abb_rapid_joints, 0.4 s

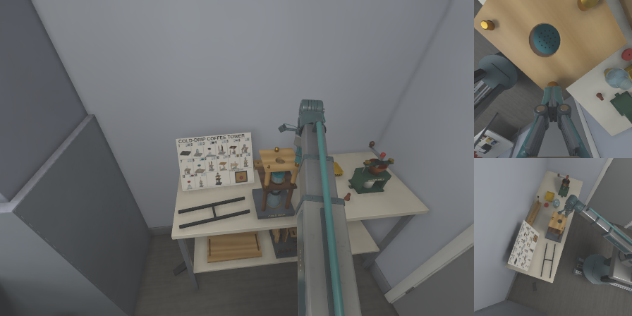R joints 15 104 108 108 0 -104 -65, 680 -172 354, 0 0 -100, 77 -64 1, 0. Torso joints 702. Camera 36 161 922, 77 -9 -64, -11 -99 0
MoveAbsJ [15.2,104.4,107.7,108.0,-0.1,-104.3,-65.5], vmax, fine, tool0;
g_MoveTo 0.0;
Set_torso [701.6];

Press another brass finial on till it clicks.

MoveAbsJ [15.2,104.8,108.2,108.6,0.0,-104.9,-65.5], vmax, fine, tool0;
Set_torso [700.1];
